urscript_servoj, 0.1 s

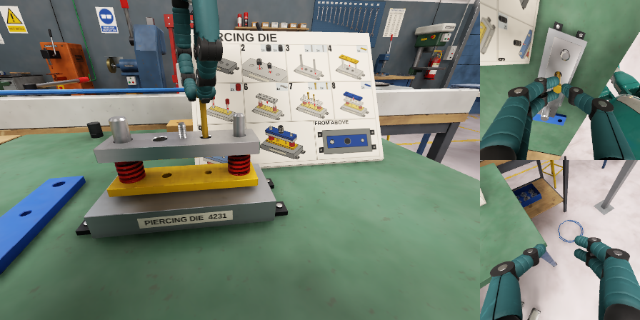R joints 94 84 -93 115 -125 32 -35, 571 -247 974, 67 27 -69, 37 -93 -1, 44, tips 0 -31 146, 12 30 147, -12 30 147. L joints 105 96 -81 136 -73 84 -50, 317 281 1025, 0 1 -100, -37 -93 -1, 2, tips 0 10 145, 12 -9 146, -12 -9 146. Torso joints 470. Base. Head 46 26. Camera 172 66 1052, 63 65 -44, 72 -70 0
servoj([1.6346, 1.4577, -1.6279, 2.0069, -2.1839, 0.5635, -0.6125]) # right
rq_move(166) # right
set_thumb([0.000, -0.031, 0.146]) # right
set_index([0.012, 0.030, 0.147]) # right
set_middle([-0.012, 0.030, 0.147]) # right
servoj([1.8271, 1.6746, -1.4139, 2.3666, -1.2654, 1.4719, -0.8784]) # left
rq_move(252) # left
set_thumb([0.000, 0.010, 0.145]) # left
set_index([0.012, -0.009, 0.146]) # left
set_middle([-0.012, -0.009, 0.146]) # left
set_torso([0.470])
set_base([0.000, 0.000, 0.0000])
set_head([0.7999, 0.4507])

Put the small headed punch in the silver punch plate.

rq_move(165) # right
set_index([0.012, 0.031, 0.147]) # right
servoj([1.8165, 1.6708, -1.4181, 2.3741, -1.2858, 1.4633, -0.8697]) # left
rq_move(255) # left
set_thumb([0.000, 0.002, 0.142]) # left
set_index([0.012, -0.003, 0.143]) # left
set_middle([-0.012, -0.002, 0.144]) # left
set_base([0.000, 0.000, 0.0002])
set_head([0.7980, 0.4507])
